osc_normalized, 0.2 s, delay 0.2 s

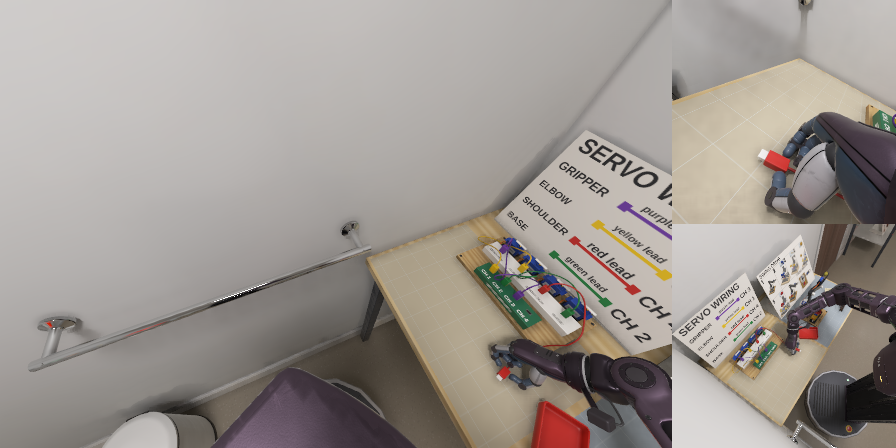R 414 -155 818, -33 9 -94, 26 97 0, 10, tips 14 24 90, 15 55 91, 5 36 62, -8 34 56, -18 33 50. Base. Camera 107 49 1430, 46 43 -78, 67 -74 0

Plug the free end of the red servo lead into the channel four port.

[0.000, 0.000, 0.000, 0.000, 0.000, 0.000, 0.91, 0.000, 0.013, 0.002, 0.000, -0.014, 0.002, 0.000, 0.000, 0.000, 0.000, 0.000, 0.000, 0.000, 0.000, 0.000, 0.000, 0.000, 0.000]
